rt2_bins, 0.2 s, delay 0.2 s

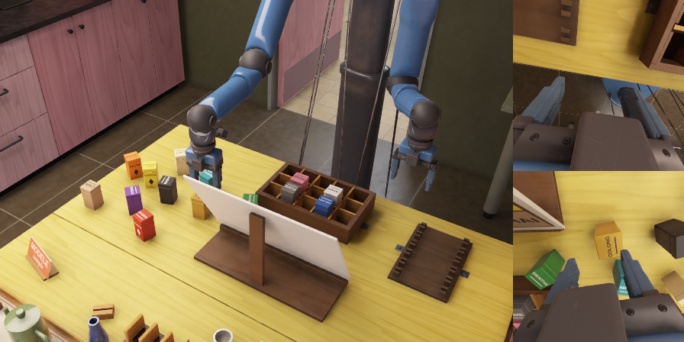R 640 -157 123, 0 0 -100, 16 -99 0, 62. L 300 340 127, 0 0 -100, 0 -100 0, 94. Base. Camera 1581 624 1074, -67 -43 -60, -54 84 0

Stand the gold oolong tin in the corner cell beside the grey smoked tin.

0 128 127 127 128 128 128 87 128 128 128 128 128 128 0 128 128 128
